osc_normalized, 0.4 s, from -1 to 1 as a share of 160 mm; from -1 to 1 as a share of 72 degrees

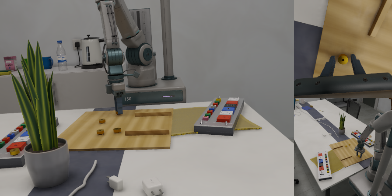R 385 -87 28, 0 0 -100, 95 31 0, 40. Base. Camera 1643 87 355, -97 -4 -22, -3 100 -7

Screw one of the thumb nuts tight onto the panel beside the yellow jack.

[0.000, -0.002, -0.002, 0.000, 0.000, 0.000, 1.00, 0.000, 0.000, 0.000]
